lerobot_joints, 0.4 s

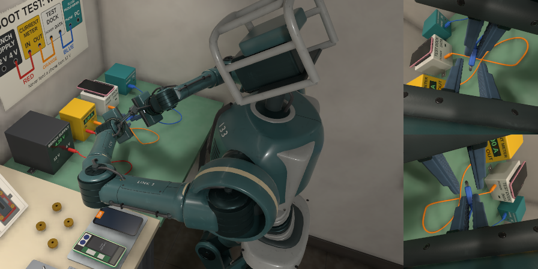R joints 57 51 -73 120 22 -83 -4, 514 -230 125, 70 -17 -70, 66 -24 72, 8. L joints 78 4 -102 68 -66 15 91, 531 -201 120, 22 -84 -49, -66 24 -71, 26. Torso joints 405. Base. Camera -5 700 970, 20 -73 -65, -94 -33 8
{"right_j1.pos": 56.6, "right_j2.pos": 51.4, "right_j3.pos": -73.3, "right_j4.pos": 120.1, "right_j5.pos": 22.1, "right_j6.pos": -83.1, "right_j7.pos": -4.2, "right_grip.pos": 7, "left_j1.pos": 77.5, "left_j2.pos": 3.7, "left_j3.pos": -102.1, "left_j4.pos": 67.9, "left_j5.pos": -66.1, "left_j6.pos": 15.3, "left_j7.pos": 90.7, "left_grip.pos": 23, "t1.pos": 405.3, "forward.pos": 0.0, "left.pos": 0.0, "turn_left.pos": 0.0}

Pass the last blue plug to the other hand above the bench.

{"right_j1.pos": 56.6, "right_j2.pos": 51.4, "right_j3.pos": -73.3, "right_j4.pos": 120.1, "right_j5.pos": 22.1, "right_j6.pos": -83.1, "right_j7.pos": -4.2, "right_grip.pos": 0, "left_j1.pos": 75.7, "left_j2.pos": 2.2, "left_j3.pos": -100.3, "left_j4.pos": 64.8, "left_j5.pos": -65.5, "left_j6.pos": 16.5, "left_j7.pos": 88.0, "left_grip.pos": 23, "t1.pos": 405.3, "forward.pos": -0.1, "left.pos": 0.0, "turn_left.pos": 0.0}
